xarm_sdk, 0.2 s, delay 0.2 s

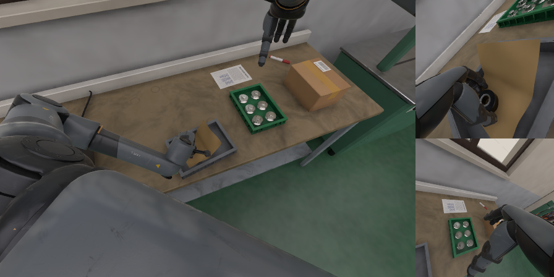R 583 64 1265, 0 0 -100, 100 0 0, 96, tips 17 -13 122, 29 106 123, 6 107 125, -18 107 121. L 417 246 843, 2 0 -100, -90 -45 -1, 57, tips 17 -9 124, 27 -83 124, 6 -83 124, -16 -82 121. Camera 112 28 1545, 47 21 -86, 41 -91 0
right.set_servo_cartesian([583.5, 64.4, 1265.4, -180.0, 0.0, 90.0])
right.set_gripper_position(850)
right.move_thumb(16.8, -12.7, 121.9)
right.move_index(29.1, 106.0, 123.5)
right.move_middle(5.6, 107.0, 124.6)
right.move_ring(-18.0, 106.8, 121.1)
left.set_servo_cartesian([416.6, 246.0, 843.2, -179.2, -0.4, -63.5])
left.set_gripper_position(503)
left.move_thumb(16.9, -9.2, 123.7)
left.move_index(26.8, -82.6, 124.4)
left.move_middle(5.6, -82.6, 124.5)
left.move_ring(-15.7, -82.2, 121.0)

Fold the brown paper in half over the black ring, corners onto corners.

right.set_servo_cartesian([583.5, 64.5, 1265.3, -180.0, 0.0, 90.1])
right.move_index(29.1, 105.9, 123.5)
left.set_servo_cartesian([417.4, 244.5, 871.3, -179.9, -0.1, -64.8])
left.set_gripper_position(663)
left.move_thumb(16.9, 0.8, 123.7)
left.move_index(27.9, -93.6, 124.4)
left.move_middle(5.6, -94.0, 124.5)
left.move_ring(-16.8, -93.9, 120.9)
